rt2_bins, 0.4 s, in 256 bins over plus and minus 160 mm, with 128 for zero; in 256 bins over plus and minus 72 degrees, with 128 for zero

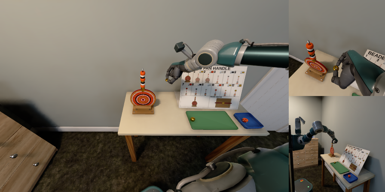R 475 -337 266, 16 39 -91, 92 -39 -1, 8, tips 18 30 107, 18 61 109, 6 45 65, -10 41 58, -22 41 53. Base. Head -25 42. Camera 127 -41 555, 67 -31 -67, -42 -91 0

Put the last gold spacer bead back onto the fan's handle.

0 163 170 172 128 128 123 255 128 128 128 128 128 128 128 128 128 128 128 128 128 128 128 128 128 128 128 128
